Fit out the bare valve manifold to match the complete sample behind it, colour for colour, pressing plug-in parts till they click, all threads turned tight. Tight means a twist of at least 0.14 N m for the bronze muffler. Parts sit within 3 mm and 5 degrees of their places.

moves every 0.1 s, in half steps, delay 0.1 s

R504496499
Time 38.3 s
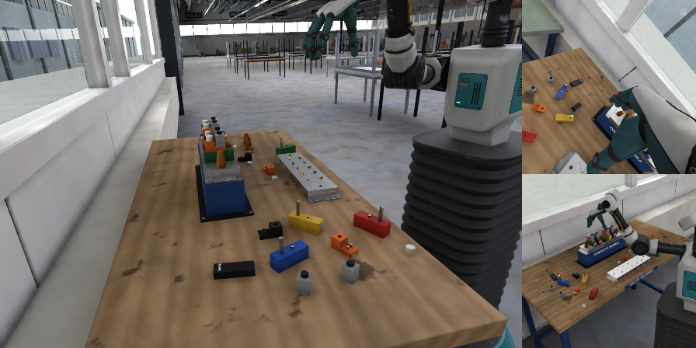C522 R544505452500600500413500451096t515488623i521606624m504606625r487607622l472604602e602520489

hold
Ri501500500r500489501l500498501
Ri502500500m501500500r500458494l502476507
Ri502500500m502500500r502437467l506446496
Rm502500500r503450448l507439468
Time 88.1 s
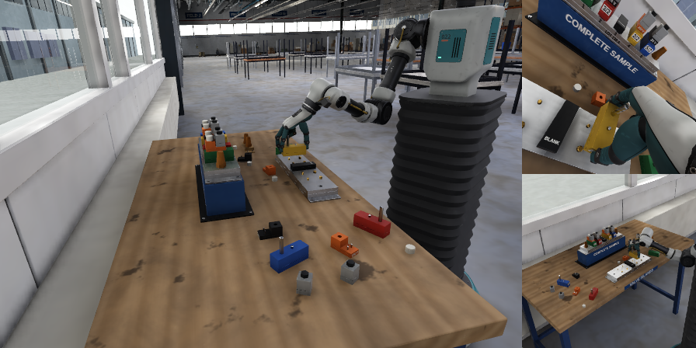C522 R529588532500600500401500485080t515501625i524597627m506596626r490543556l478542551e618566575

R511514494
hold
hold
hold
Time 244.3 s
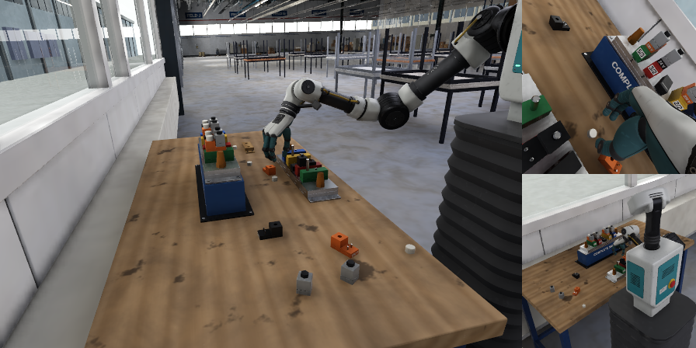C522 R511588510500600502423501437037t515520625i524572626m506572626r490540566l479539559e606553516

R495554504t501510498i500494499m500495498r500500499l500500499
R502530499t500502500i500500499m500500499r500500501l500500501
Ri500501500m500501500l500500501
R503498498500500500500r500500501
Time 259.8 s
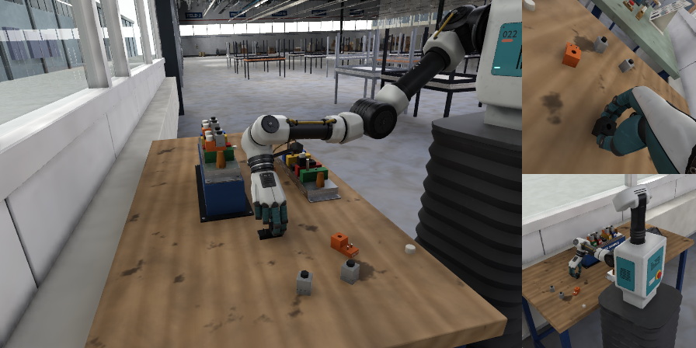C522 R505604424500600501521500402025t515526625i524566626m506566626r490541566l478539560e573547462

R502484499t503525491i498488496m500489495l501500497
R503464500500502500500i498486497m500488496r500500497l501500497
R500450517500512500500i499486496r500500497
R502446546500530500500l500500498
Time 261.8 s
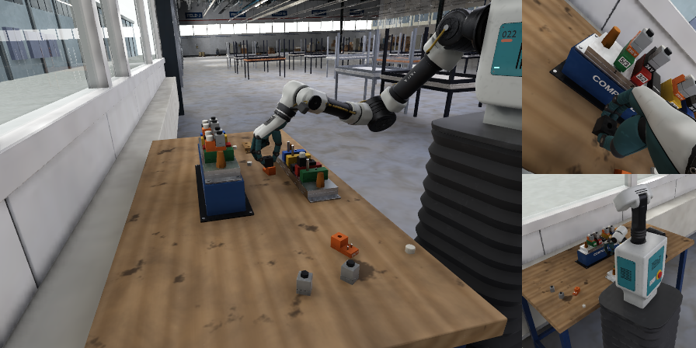C522 R503584496500600499403500477022t515529624i524566625m507566625r490542556l478541552e600557524

hold
hold
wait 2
B500501500
B498507500
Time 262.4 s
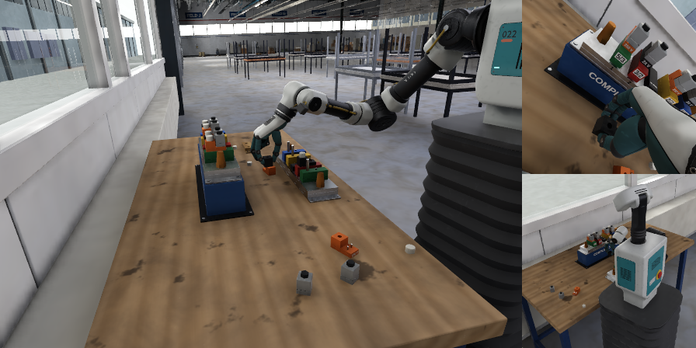C522 R503585496500600500402500479022t515529624i524566625m507566625r490542556l478541552e600557525

B494518500
B489530500
B486540500
B484546499
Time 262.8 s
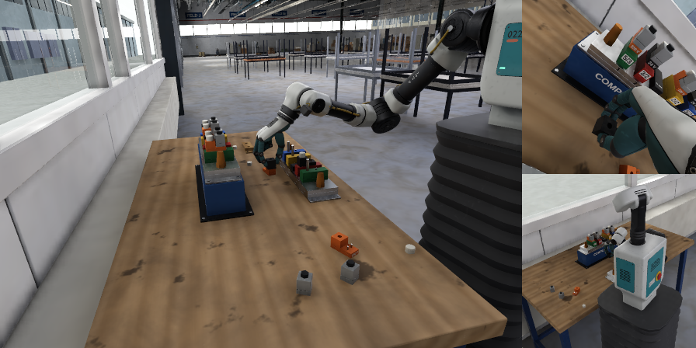C522 R506586492501600499402501479022t515529624i524566625m507566625r490542556l478541552e605558519

B484548499
B485544499
B487537500
B491526500
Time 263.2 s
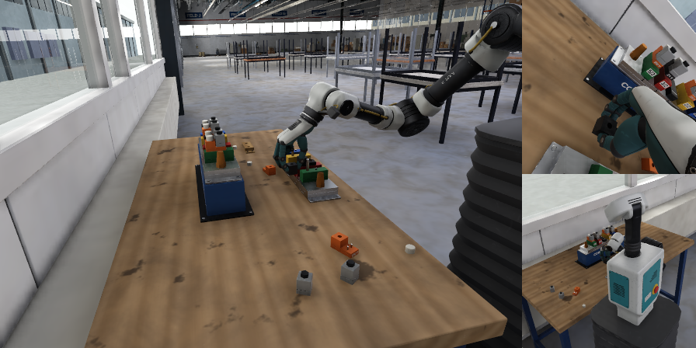C522 R522584475500600500402500479022t515529624i524566625m507566625r490542556l478541552e619558504

B496514500
hold
hold
hold
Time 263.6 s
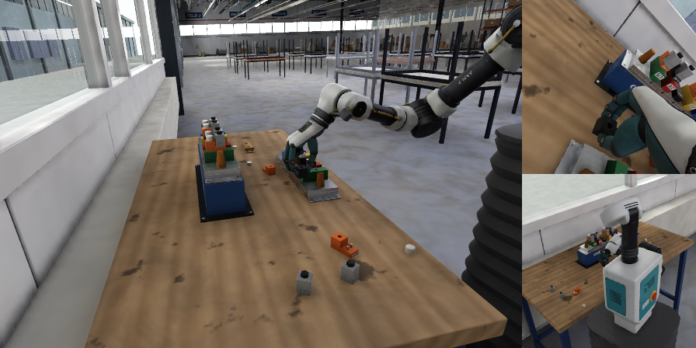C522 R526584469500600500402500479022t515529624i524566625m507566625r490542556l478541552e623557499

hold
hold
hold
hold
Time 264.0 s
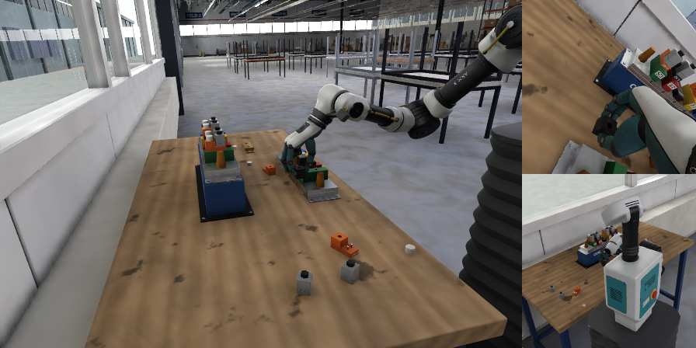C522 R525585470500600500402500479022t515529624i524566625m507566625r490542556l478541552e623557498

hold
R500480507500506500500
R501464519500514500500
R500450544500528500500
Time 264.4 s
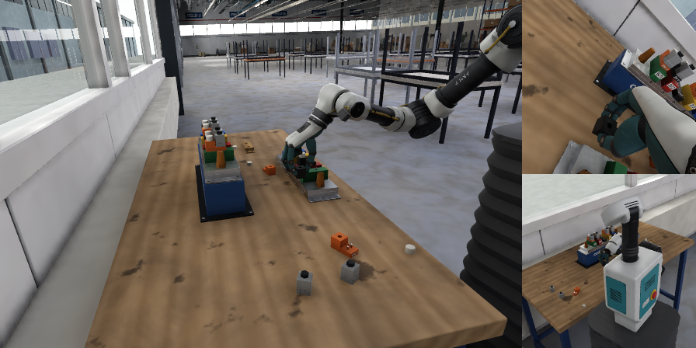C522 R526584470500600500402500480022t515529624i524566625m507566625r490542556l478541552e623557499

R499450570500544500500
R499456590500556500500
R500464597500562500500
R499472600502562499500
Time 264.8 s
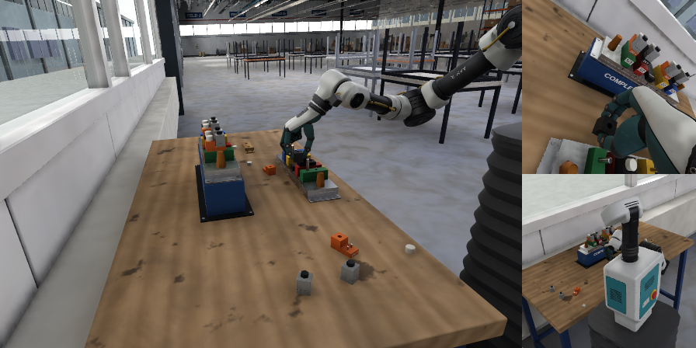C522 R525575483500600499400500507022t515529624i524566625m507566625r490542556l478541552e623549509

R499478600502564499500
R499482600502564499500t504524492i497486496r500501500l500501499
R499486600501564502500
R498488601501564502500
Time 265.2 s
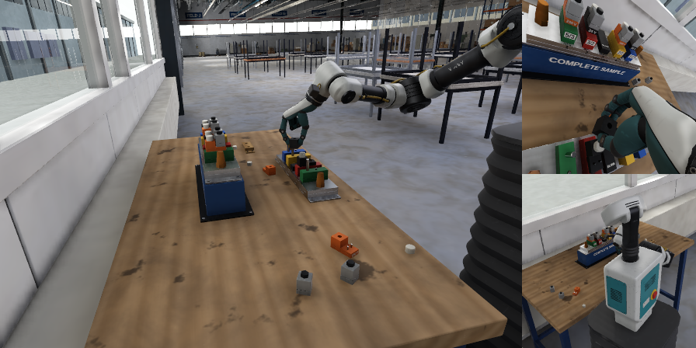C522 R525571503501600499412501548022t515529624i524566625m506566625r490542556l478541551e622540516

R498492601500564500500
R498496598502564499500
R500500597502562499500
R499506593502560499500
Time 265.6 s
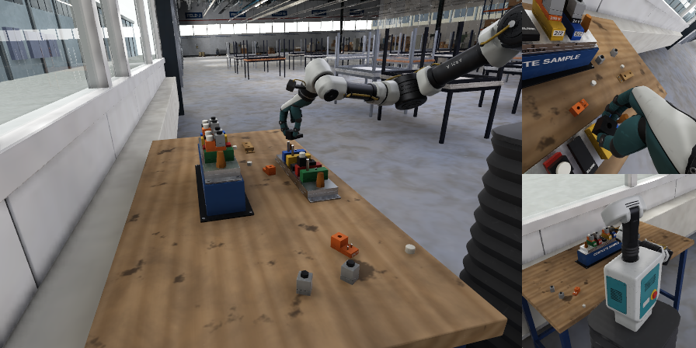C522 R524570524500600499441501581022t516528624i523566625m506566625r490543556l478542551e618539514

R501512582502552499500
R502522556502538499500
R501526532503522500500t502524492
R501518512503510500500
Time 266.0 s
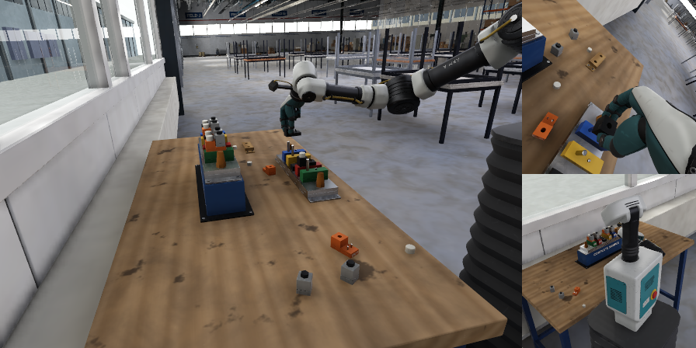C522 R523573540500600499474501596022t516528624i523566625m506566625r490543556l478542551e610540507

hold
R503496498
hold
hold
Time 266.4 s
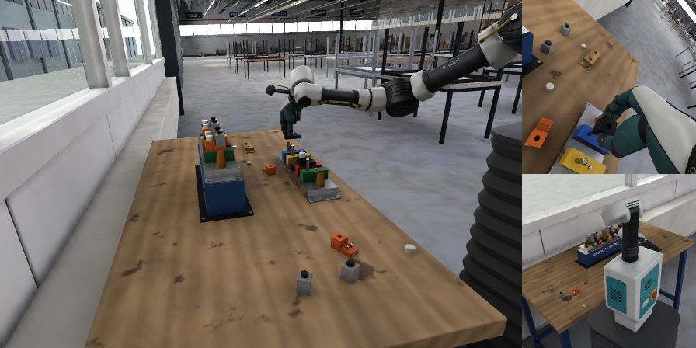C522 R523575542500600500478500598022t516528624i523566625m506566625r490543556l478542551e609541505

R502502496500496500500t501524492
R504508495500492503500
R505510496
R504506499
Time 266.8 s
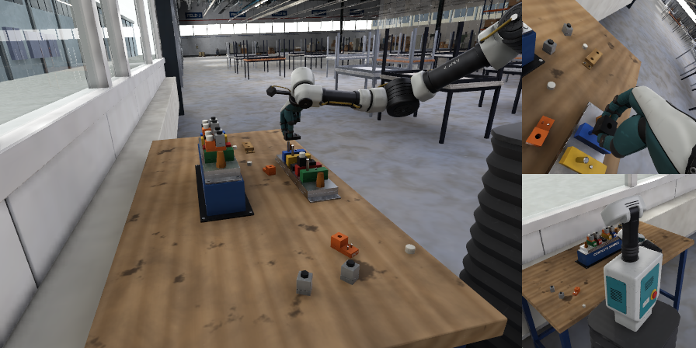C522 R523577542500600500476500597022t515528624i523566625m506566625r490543556l478542551e610541505

R503508498
R503512498
R503518498
R503526498
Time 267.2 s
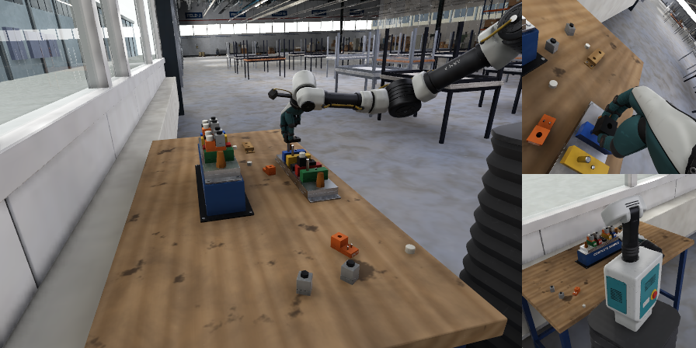C522 R523579542499600500475500597022t515528624i523566625m506566625r490543556l478542551e611542506

R502526496
R503524498
R503520498
R503516498
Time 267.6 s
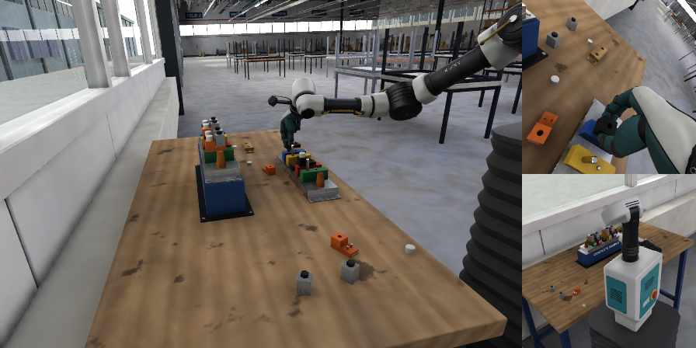C522 R523585542499600500475500597022t515528624i523566625m506566625r490543556l478542551e611544504

R503514498
R503510498
hold
R503498498
